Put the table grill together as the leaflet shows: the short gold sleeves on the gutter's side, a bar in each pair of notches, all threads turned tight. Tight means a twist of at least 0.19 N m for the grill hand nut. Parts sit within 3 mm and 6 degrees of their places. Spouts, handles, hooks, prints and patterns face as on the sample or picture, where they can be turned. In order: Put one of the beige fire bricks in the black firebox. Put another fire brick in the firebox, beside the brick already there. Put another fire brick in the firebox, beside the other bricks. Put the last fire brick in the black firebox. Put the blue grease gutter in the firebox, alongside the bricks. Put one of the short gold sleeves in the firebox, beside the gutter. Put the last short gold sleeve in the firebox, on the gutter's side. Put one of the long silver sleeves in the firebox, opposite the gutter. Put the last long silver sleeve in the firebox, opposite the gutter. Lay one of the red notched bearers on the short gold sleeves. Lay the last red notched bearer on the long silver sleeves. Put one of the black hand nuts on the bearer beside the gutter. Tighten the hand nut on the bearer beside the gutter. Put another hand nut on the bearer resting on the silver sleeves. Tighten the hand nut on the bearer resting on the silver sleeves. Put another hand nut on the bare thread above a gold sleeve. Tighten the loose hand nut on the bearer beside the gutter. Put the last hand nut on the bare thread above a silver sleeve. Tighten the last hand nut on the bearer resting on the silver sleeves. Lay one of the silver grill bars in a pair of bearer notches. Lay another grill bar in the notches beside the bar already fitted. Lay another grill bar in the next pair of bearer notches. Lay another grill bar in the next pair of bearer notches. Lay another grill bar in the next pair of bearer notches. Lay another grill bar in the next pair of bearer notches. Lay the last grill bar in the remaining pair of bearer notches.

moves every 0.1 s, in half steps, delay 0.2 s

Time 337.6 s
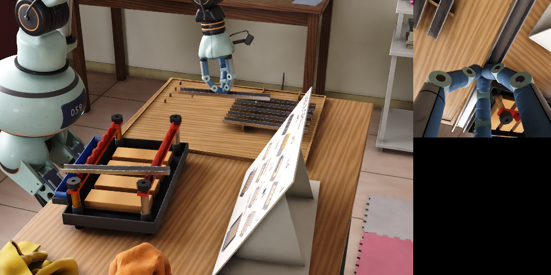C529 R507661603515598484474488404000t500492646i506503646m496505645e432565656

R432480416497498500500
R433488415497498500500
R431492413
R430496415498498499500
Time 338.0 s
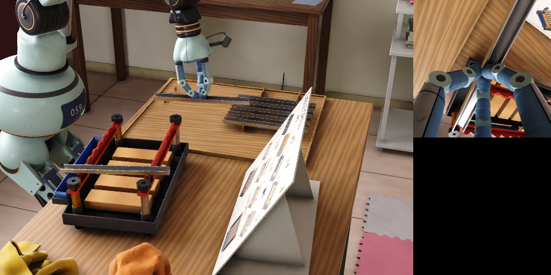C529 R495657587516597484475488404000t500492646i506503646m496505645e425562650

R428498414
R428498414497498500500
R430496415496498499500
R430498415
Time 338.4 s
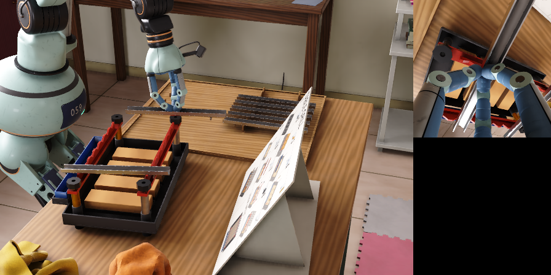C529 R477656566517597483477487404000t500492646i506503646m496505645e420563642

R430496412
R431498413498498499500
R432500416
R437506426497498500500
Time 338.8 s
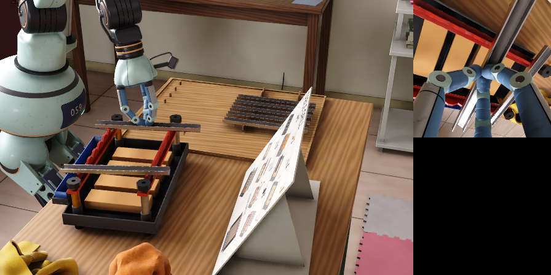C529 R464656549517597482478486404000t500492646i506503646m496505645e415567633

R458516448
R477524471
R492518491498500499500
hold
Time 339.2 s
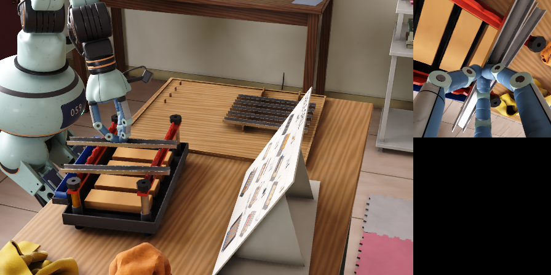C529 R451658533518597482479486403000t500492646i506503646m496505645e411573623

hold
R500498500
R500502500
R497514500500506497500
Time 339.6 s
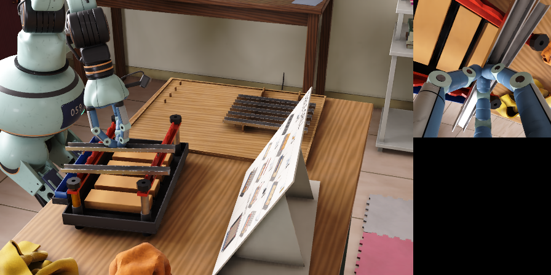C529 R451660532519596481479485403000t500492646i506503646m496505645e411574622

R497526500501512493500
R497528500502510494500
R497524500500506497500
R499520502
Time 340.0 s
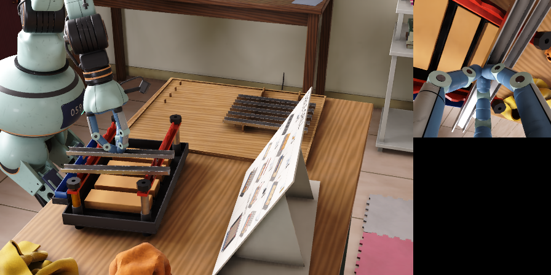C529 R450664532521596481474486405000t500492646i506503646m496505645e411574622

R502514501500500500500
R500508500
hold
hold
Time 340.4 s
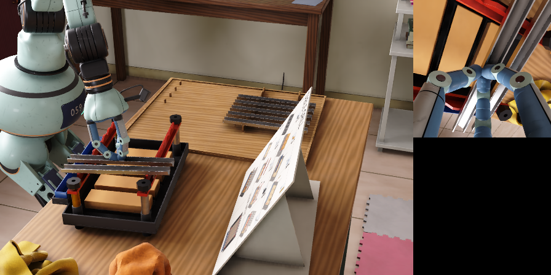C529 R450668532521596481472487405000t500492646i506503646m496505645e411576621

hold
hold
Rt500511494i485492490m512491491
Rt500502499i497498499m502498499
Rt500498500i501501500m499501500
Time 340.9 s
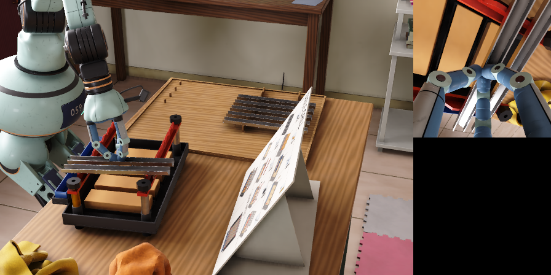C529 R450668532521596481472487405000t500492646i506503646m496505645e411576620

Rt500497500i503502500m497502500
Rt500497499i503502499m497502499
hold
R500496500i503501500
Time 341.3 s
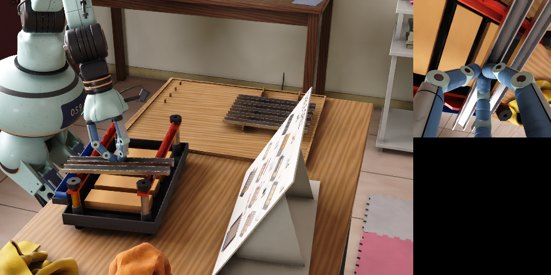C529 R450668532521596480472487405003t500489647i508504647m494506646e411576620

R500484500i502501500m497500501
R503468503
R513450516m497500501
R526444531m498500501
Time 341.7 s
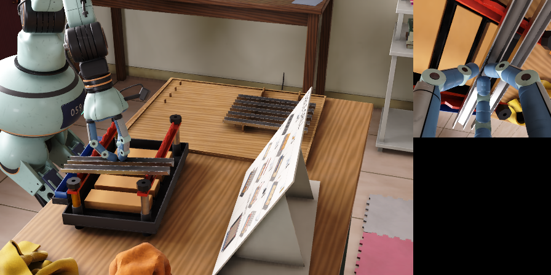C529 R450667532521596480472487405008t500487646i511506646m492507645e411575621

R544466557503500503500
R564494577502500504500
R572510586502502504500
R572510586502502504500
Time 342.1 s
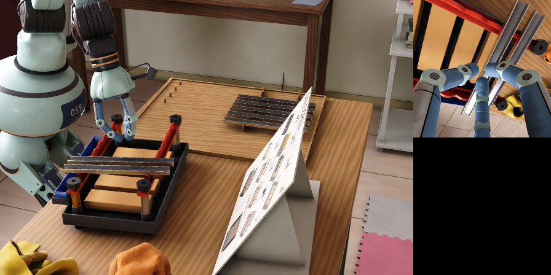C529 R456657539520596481472487405011t500487646i512506646m488507646e412570627

R570510588503500503500
R570510588503500503500
R570510585505500504500
R570510585505500504500
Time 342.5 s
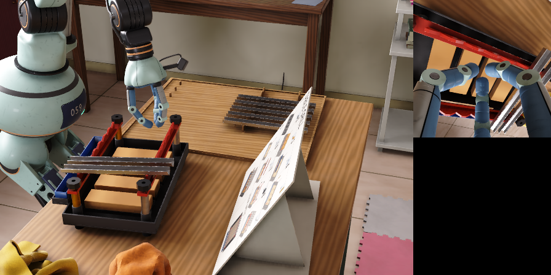C529 R471659558517597482472487405011t500487646i512506646m488507647e418565637

R572512586502502504500
R570512588502502504500
R569514587503500503500
R570516585503500503500
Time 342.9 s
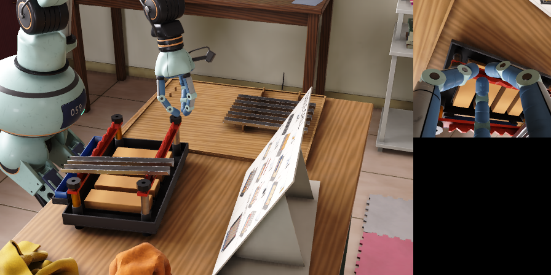C529 R484661574515598483472488405011t500487646i512506646m488507647e424564645

R570518585503500503500
R568518584503500503500
R568518584503500503500
R570518585503502503500
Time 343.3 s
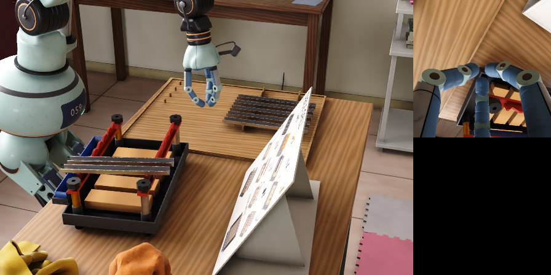C529 R499664593512598484471488405011t500487646i512506646m488507647e431566651

R572518586503502503500
R570518585503500503500
R570518585502500504500
R569518587
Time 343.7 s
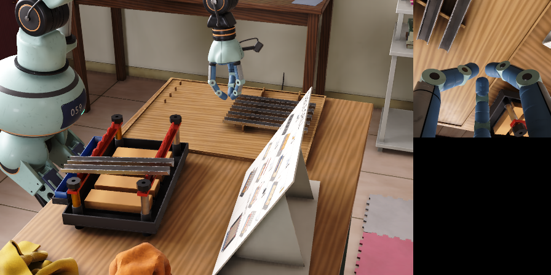C529 R516669614509599486470490405011t500487646i512506646m488507647e439571657

R569518587503500503500
R568518584503500503500
R570518585503500503500
R568518584503502503500
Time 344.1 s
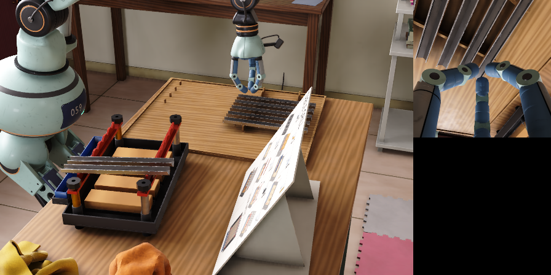C529 R531672633506599488471490405011t500487646i512506646m488507647e449579663

R567522583
R560526575502500501500
R542530550502500501500
R521532525
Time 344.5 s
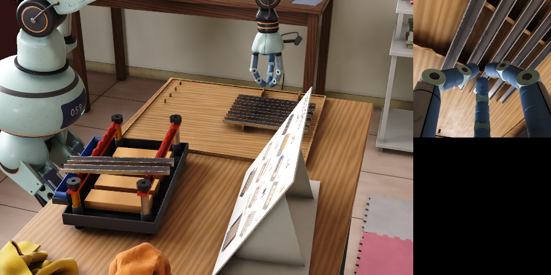C529 R544676649504599489470491405011t500487646i512506646m488507647e460594670

R508520509
hold
R500500500500500500500
hold
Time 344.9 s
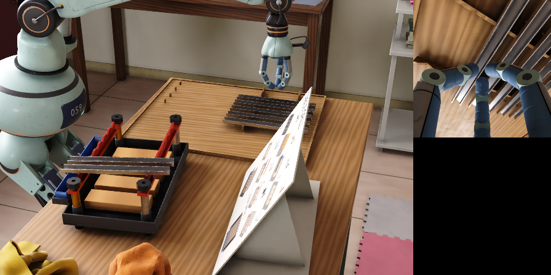C529 R552682659503599490470491405011t500487646i512506646m488507647e465605674

hold
R501518498
R500534500
R500542500
R500538500
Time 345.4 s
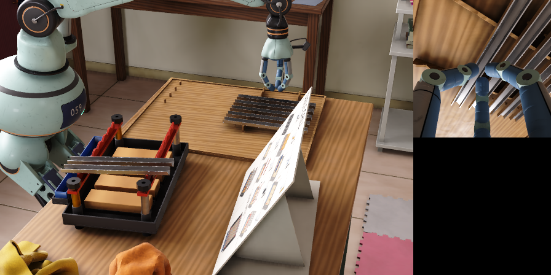C529 R552685659502599490470491405011t500487646i512506646m488507647e465605674

R500534500
R500526500
hold
R500504500
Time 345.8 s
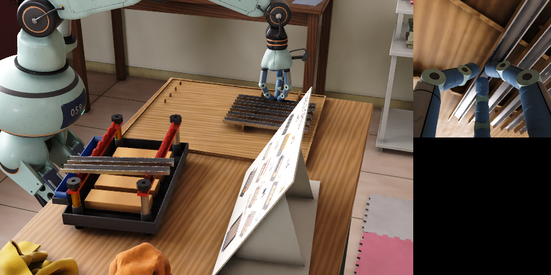C529 R552693659502599490470491405011t500487646i512506646m488507647e466609674

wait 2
Rt500504501i496498501m503498501
hold
Rt500504500i496498500m504497500
Rt500501500i494497500m505497500
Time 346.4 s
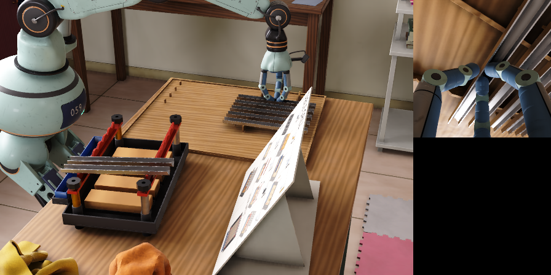C529 R552693659502599490470491405008t500488647i510506647m490506647e467609674

Ri499499499m505496499
Rt500502499i498498499m501498499
Rt500510495i489493492m509493493
Rt500517491i480488486m517488487
Rt500520488i476485481m522485482
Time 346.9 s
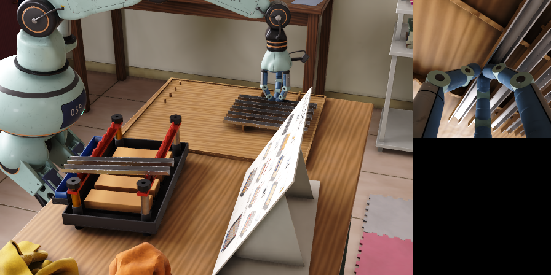C529 R552693659503599490470491405003t500489647i508505647m494506647e467609673

Rm521486483
R500496500
R500480500
R493458492
R482438481
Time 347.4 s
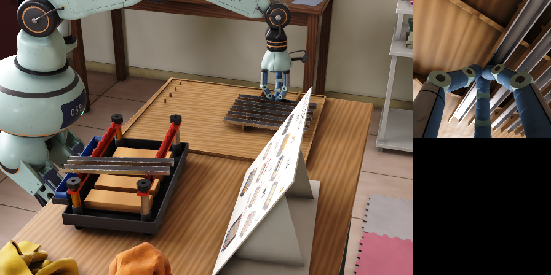C529 R552693659502599490470491405000t500491646i505504646m495504645e466609674

R467436461500498500500
R448450440498498499500
R437462426498498499500
R432466422
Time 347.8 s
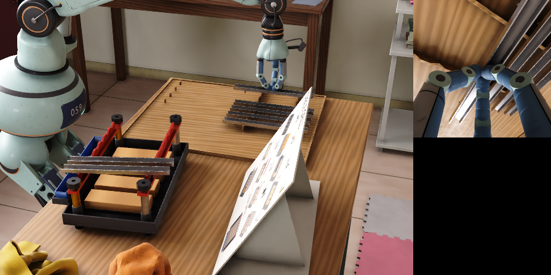C529 R547681653503599490471491405000t500491646i505504646m495504645e463599671

R434468423498498499500
R433468420
R432468422497498500500
R434470423
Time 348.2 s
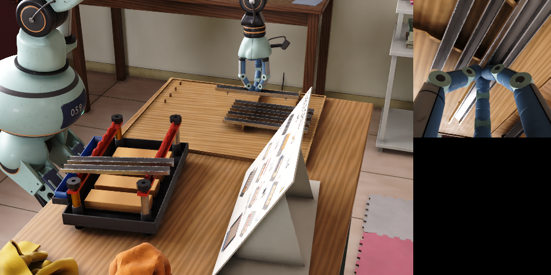C529 R534675638505599489472491405000t500491646i505504646m495504645e452583664

R432468422497496500500
R433468420
R432468422
R433470420498498499500
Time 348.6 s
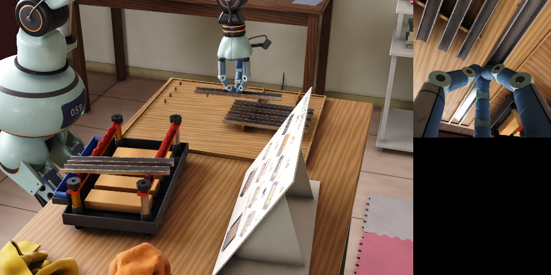C529 R519669620505599488473489404000t500491646i505504646m495504645e442573659

R433470420
R432468422497498500500
R432470422497498500500
R434472423
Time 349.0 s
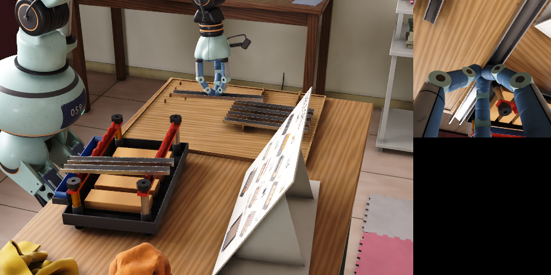C529 R503662601507599487475489404000t500491646i505504646m495504645e433567653

R432480419498498499500
R432488419
R430494418497498500500
R431498421497498500500
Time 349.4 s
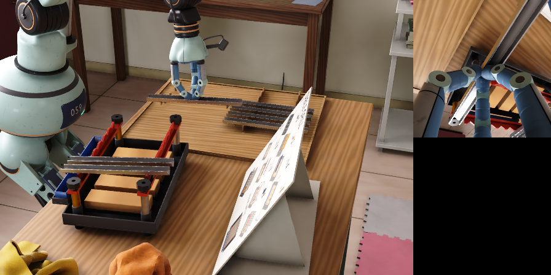C529 R488657583508599486477488403000t500491646i505504646m495504645e426563649

R431498421497498500500
R430496418497498500500
R430496418497498500500
R430498418498498499500
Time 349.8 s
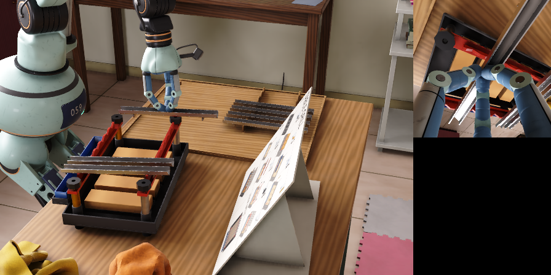C529 R473656566508598485478487403000t500491646i505504646m495504645e421564642

R431500421497498497500
R434502423
R447510439497498500500
R471522463
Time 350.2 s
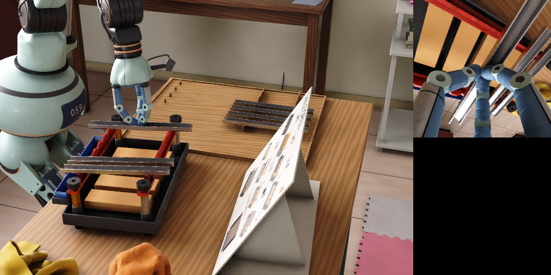C529 R460656550510598484479486403000t500491646i505504646m495504645e416567633

R485522483
R495510496
hold
hold
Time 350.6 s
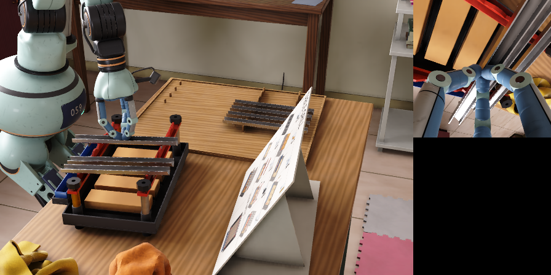C529 R452660541510598483480485403000t500491646i505504646m495504645e414571627

hold
R499514502498500499500
R497526500
R496528499500502497500
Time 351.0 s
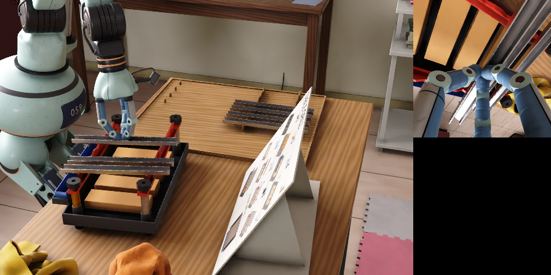C529 R452660541510598483480485403000t500491646i505504646m495504645e414571627

R497524500
R499520502
R502516501
R500508500
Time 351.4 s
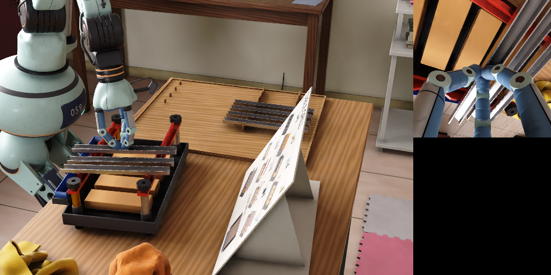C529 R452667541511598483479485403000t500491646i505504646m495504645e414572626

hold
hold
hold
R500500500
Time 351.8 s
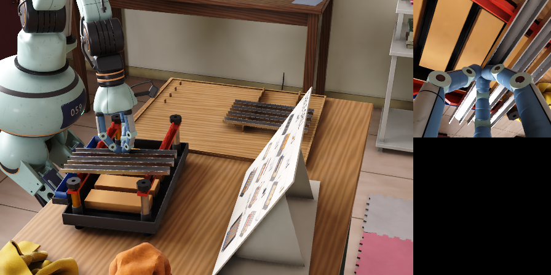C529 R452668541511598483479485403000t500491646i505504646m495504645e414573625

Rt500510495i488493492m511493493
R500498500t500501500i499500500m501500500
Rt500498500i502501500m498501500
Rt500496499i503502499m497502499
Rt500497499i503501499m497501499
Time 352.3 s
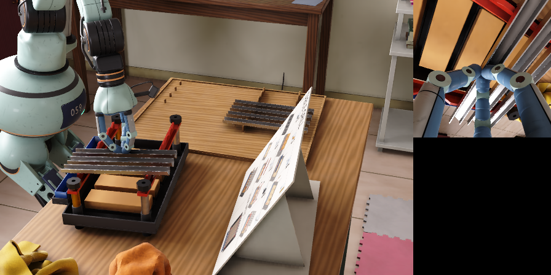C529 R452668541511598483479485403000t500490647i506504647m495505646e414573625

Ri502501500
Ri503501501m497501501
R500492500
R500476500m498501501
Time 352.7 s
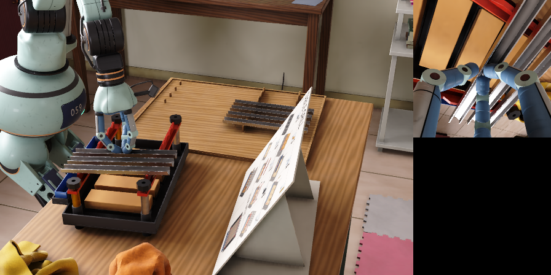C529 R452668541511598482479485403007t500486646i509506646m491506645e414573625

R507458508m498500501
R518444519
R535452539
R556480561502502501500
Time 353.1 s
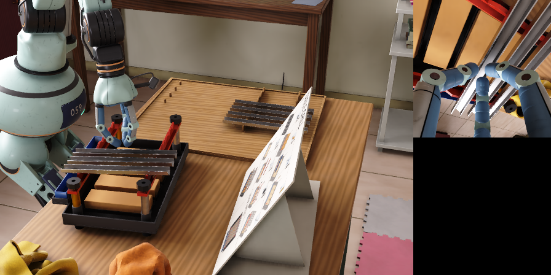C529 R453662542511598482479485403010t500486646i511506647m489507646e414571627

R569502577502502504500
R575510582502502504500
R574512580503502503500
R572510579504502501500
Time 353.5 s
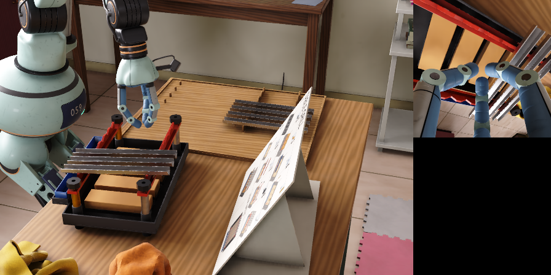C529 R465658556509598483478485403011t500486646i511506647m488507647e417566635

R574512580503502503500
R572512579503502503500
R572512579503502503500
R574514580503502503500
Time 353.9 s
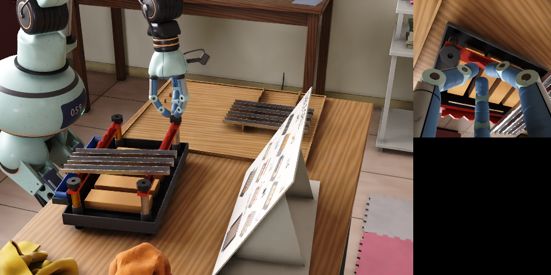C529 R481661573507599484477486404011t500486646i511506647m488507647e423565642

R572516579503502503500
R571518578503502503500
R572520579
R572520579502502501500
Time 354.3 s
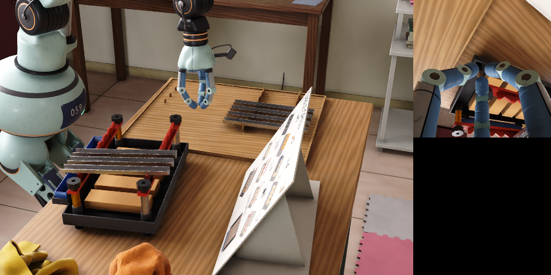C529 R496664591504599486476488404011t500486646i511506647m488507647e430567648

R572520579504504501500
R572520579
R571520581503502503500
R571520581
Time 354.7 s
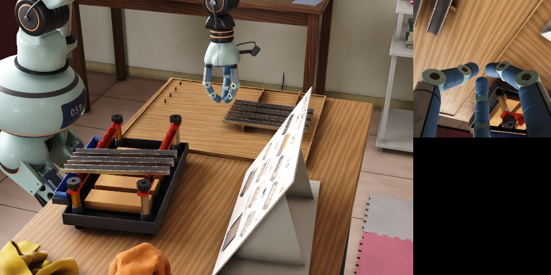C529 R512668608503599488474489404011t500486646i511506647m488507647e439572653

R572520579503502503500
R571518578
R572520579502502501500
R574520580502502501500
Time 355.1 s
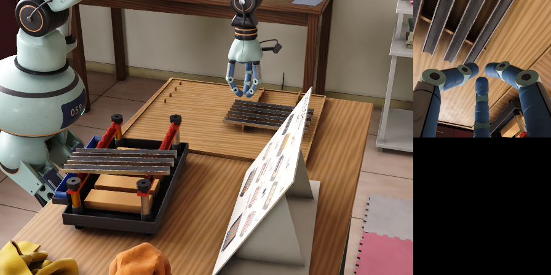C529 R527672625500599489473490404011t500486646i511506647m488507647e449580658

R571522578503502503500
R567524573503502503500
R551530557
R532534534
